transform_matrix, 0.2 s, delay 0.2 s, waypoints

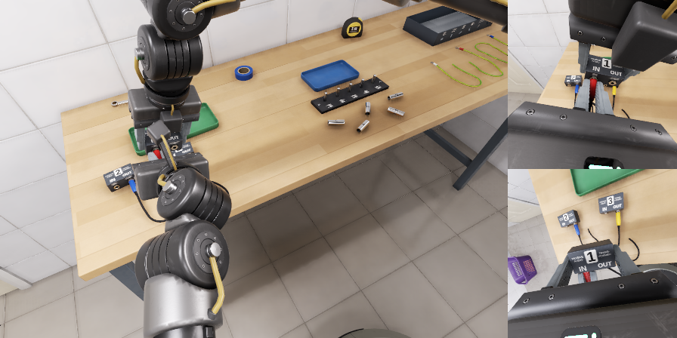R 701 -242 180, 36 1 -93, -67 -69 -27, 70. L 685 -200 177, 73 -55 -41, -67 -69 -27, 11. Camera 378 85 590, 24 -58 -78, -95 -32 -5
right matrix: 0.648 -0.671 0.360 0.701 -0.722 -0.691 0.011 -0.242 0.241 -0.267 -0.933 0.180; gripper: 0.070
left matrix: 0.134 -0.674 0.727 0.685 -0.470 -0.688 -0.552 -0.200 0.872 -0.268 -0.409 0.177; gripper: 0.011

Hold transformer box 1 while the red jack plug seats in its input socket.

right matrix: 0.642 -0.676 0.361 0.701 -0.726 -0.688 0.004 -0.243 0.246 -0.265 -0.932 0.180; gripper: 0.060
left matrix: 0.135 -0.673 0.727 0.685 -0.472 -0.689 -0.551 -0.200 0.871 -0.268 -0.410 0.177; gripper: 0.026
